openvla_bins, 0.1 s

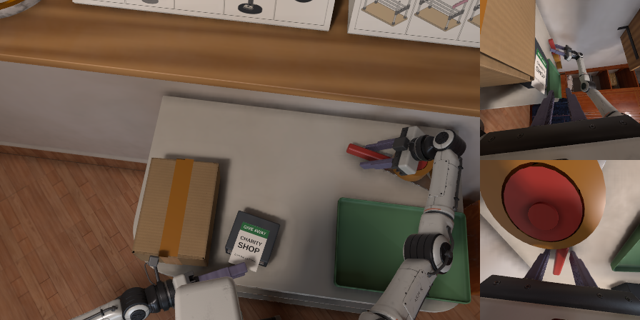R 383 -10 1326, -55 11 83, -37 86 -36, 50. L 1 270 1086, 93 -24 28, 16 -43 -89, 30. Base. Camera 1239, 1 -38 -92

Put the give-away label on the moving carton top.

129 124 112 129 128 127 99 128 128 128 128 128 128 60 128 128 128
